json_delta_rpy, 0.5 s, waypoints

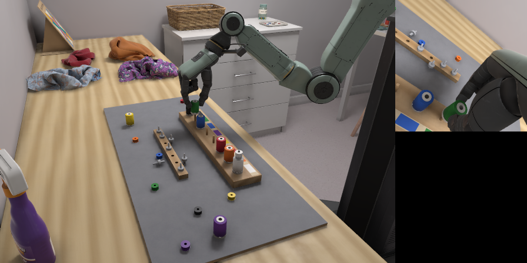R 588 -159 96, 1 0 -100, 100 6 1, 9, tips 19 37 149, 21 76 150, 8 54 76, -14 51 67. Camera 867 746 512, -26 -83 -48, -95 30 0

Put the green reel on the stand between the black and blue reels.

{"arm": {"position": {"x": -0.2, "y": 1.6, "z": -4.2}, "rotation": {"roll": -0.1, "pitch": 0.0, "yaw": 0.0}, "grip": 0.00, "thumb": {"thumb_x": 1.2, "thumb_y": 10.6, "thumb_z": -2.8}, "index": {"index_x": 1.3, "index_y": -10.8, "index_z": -2.9}, "middle": {"middle_x": 0.0, "middle_y": 0.0, "middle_z": -0.1}, "ring": {"ring_x": 0.0, "ring_y": -0.2, "ring_z": 0.5}}}
